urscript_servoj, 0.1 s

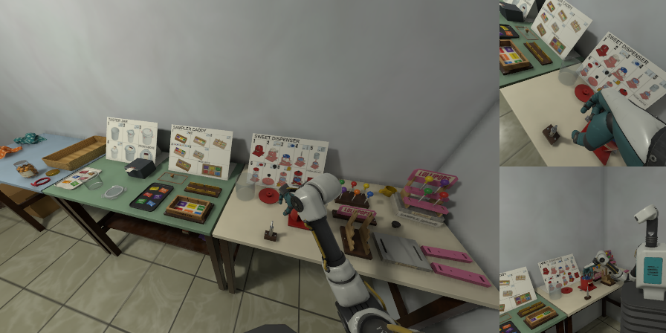R joints 14 23 126 26 -97 27, 465 -271 178, 3 21 -98, 99 -11 1, 24, tips 15 20 124, 15 74 125, 6 44 74, -10 41 66, -21 39 59. Torso joints 364. Base. Camera 89 -29 681, 78 -22 -59, -27 -96 0
servoj([0.2505, 0.4067, 2.2032, 0.4592, -1.6854, 0.4651])
rq_move(192)
set_thumb([0.015, 0.020, 0.124])
set_index([0.015, 0.074, 0.125])
set_middle([0.006, 0.044, 0.074])
set_ring([-0.010, 0.041, 0.066])
set_little([-0.021, 0.039, 0.059])
set_torso([0.364])
set_base([0.000, 0.000, 0.0000])

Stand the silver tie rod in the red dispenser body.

servoj([0.2687, 0.3394, 2.1956, 0.5319, -1.7252, 0.1918])
rq_move(193)
set_index([0.015, 0.073, 0.125])
set_ring([-0.010, 0.041, 0.065])
set_base([0.000, 0.000, -0.0002])
